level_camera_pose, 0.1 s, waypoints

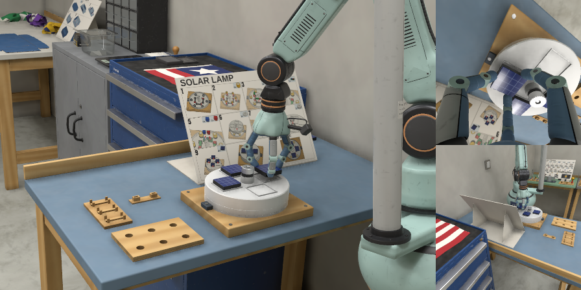R 151 553 1391, 0 100 0, -84 0 -54, 50, tips 0 -31 145, 30 16 146, -31 16 146. Base. Camera 655, 1 34 94, 100 -4 0
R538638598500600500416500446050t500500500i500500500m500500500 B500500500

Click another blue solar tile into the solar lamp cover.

R537641597500600500416500446036t500507498i483494494m518494494
